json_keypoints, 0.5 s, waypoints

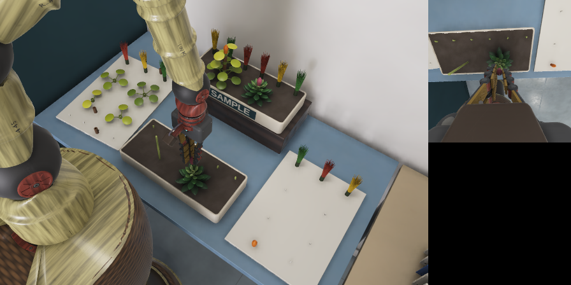R 380 -84 192, -1 0 -100, 1 -100 0, 13. Base. Camera -54 -436 1053, 48 32 -82, 58 -81 3
{"arm": {"points": [381.0, -83.8, 312.3, 380.2, -67.2, 192.3, 380.4, -100.2, 192.3]}, "base": [0.0, 0.0, 0.000]}

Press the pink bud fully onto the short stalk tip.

{"arm": {"points": [380.6, -83.4, 301.1, 380.3, -74.0, 181.0, 380.4, -94.2, 181.1]}}
